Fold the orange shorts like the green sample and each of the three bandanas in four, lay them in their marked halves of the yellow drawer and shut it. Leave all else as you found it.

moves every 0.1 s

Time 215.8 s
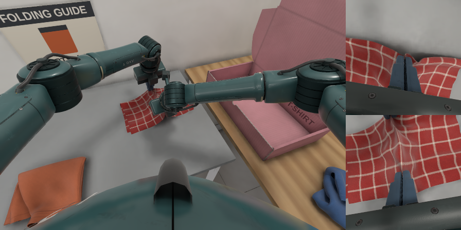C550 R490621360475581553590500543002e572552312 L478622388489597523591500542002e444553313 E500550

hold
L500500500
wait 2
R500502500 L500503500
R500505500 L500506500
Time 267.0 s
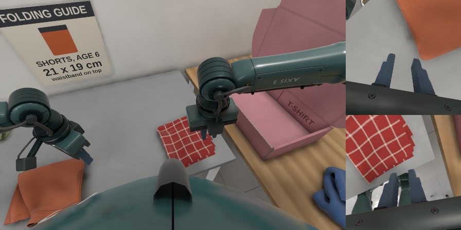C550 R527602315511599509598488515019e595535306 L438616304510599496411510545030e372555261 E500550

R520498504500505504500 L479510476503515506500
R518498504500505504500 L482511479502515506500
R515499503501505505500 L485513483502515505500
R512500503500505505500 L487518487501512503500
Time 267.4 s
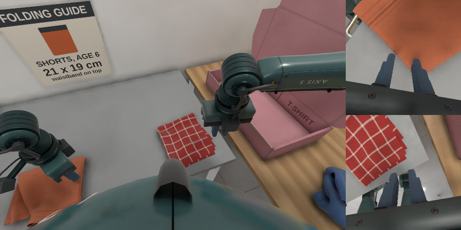C550 R534602317505599509600494507019e605535299 L430621295501600499423501564030e369550253 E500550

R509500502500506504500 L490522491501509501500
R506500502500505503500 L493521495500506500500
R504500502500504503500 L496517497500504500500
L498509499
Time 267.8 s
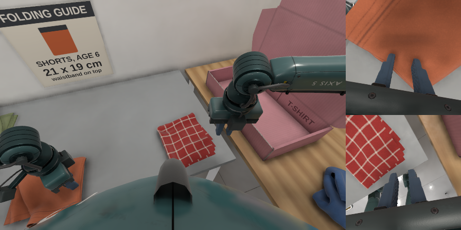C550 R537602318500600508600500500019e609536296 L427630292500600500431500572030e369550250 E500550

L499503500
R500500500
hold
L501500500
L501501500
hold
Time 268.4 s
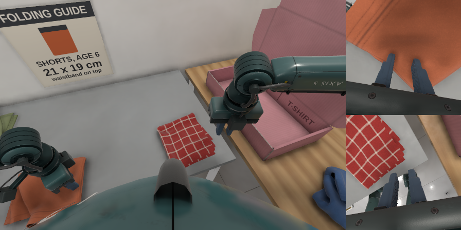C550 R537602318500600508600500499019e610536295 L427630292500600500431500572030e369551250 E500550

L500502500
hold
L500502500
hold
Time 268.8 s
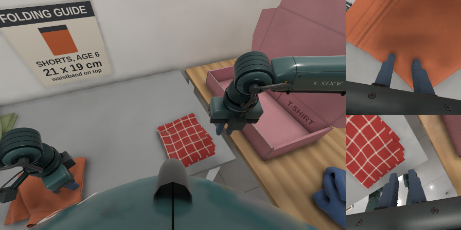C550 R538602318500600508600500499019e610536295 L427631292500600500431500572030e369551250 E500550

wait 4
L500501500
L500502500
hold
hold
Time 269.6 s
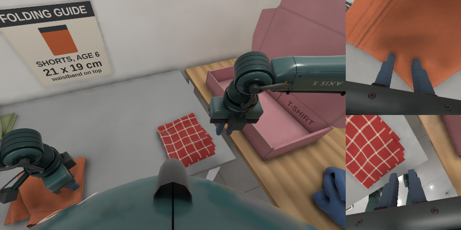C550 R537602318500600508600500499019e610536295 L427631292500600500431500572030e369551251 E500550

L499501500
hold
hold
L500501500
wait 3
L500501500
L500502500
hold
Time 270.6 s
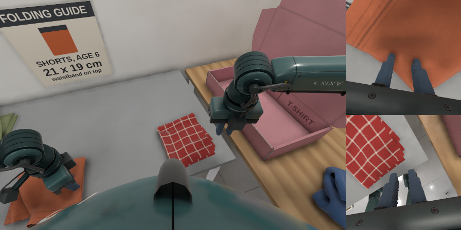C550 R537602318500600508600500499019e610536295 L427632292500600500431500572030e369551251 E500550

hold
L500501500
hold
L500502500
hold
hold
hold
L500502500
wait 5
L501501501
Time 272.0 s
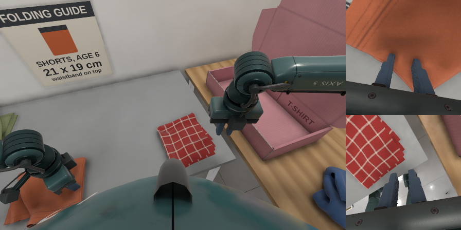C550 R537602318500600508600500499019e610536295 L427632292500600500431500572030e369552251 E500550

L505502502
L510502504
L515501506
L518501507
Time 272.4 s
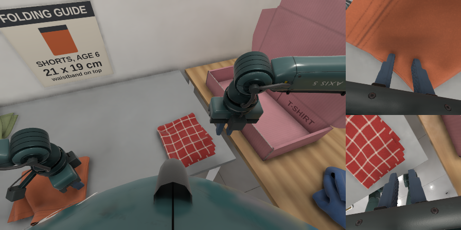C550 R537602318500600509600500499019e610536295 L430632294500600500431500572030e370555254 E500550

L521501508
L522501509
L522501509
L522501509
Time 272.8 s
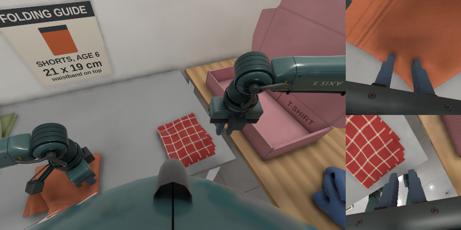C550 R537602318500600509600500499019e610536295 L439632297500600500431500572030e374562261 E500550

L522501509
L523501509
L522502508
L522502508
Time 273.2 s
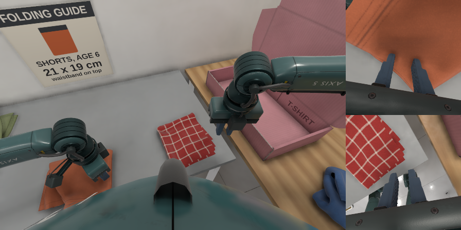C550 R537602318500600509600500499019e610536295 L448632300500600500431500572030e380568269 E500550

L522501509
L522501509
L522502509
L522502508
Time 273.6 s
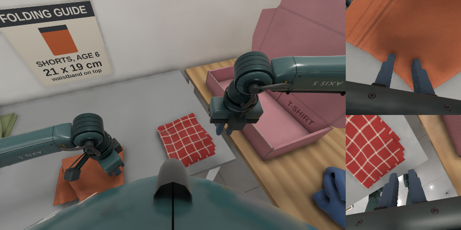C550 R537602318500600509600500499019e610536295 L457632304500600500431500572030e387574276 E500550

L523501508
L523501508
L522502509
L522502509
